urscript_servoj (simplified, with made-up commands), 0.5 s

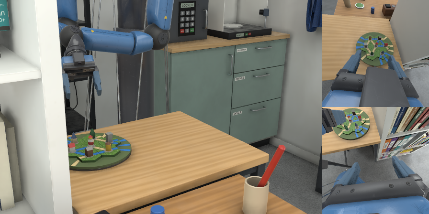R joints -6 -8 116 22 -76 134, 482 -94 141, 47 42 -78, 76 -64 12, 94. L joints -37 0 101 -52 -88 74, 497 124 144, 60 54 -59, 67 -74 0, 80. Torso joints 790. Base. Camera 1490 763 498, -88 -35 -33, -37 93 1
right: servoj([-0.0981, -0.1436, 2.0331, 0.3885, -1.3281, 2.3367])
right: rq_move(0)
left: servoj([-0.6425, -0.0045, 1.7684, -0.9123, -1.5303, 1.2971])
left: rq_move(38)
set_torso([0.790])
set_base([0.000, 0.000, 0.0000])

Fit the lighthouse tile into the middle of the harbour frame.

halt
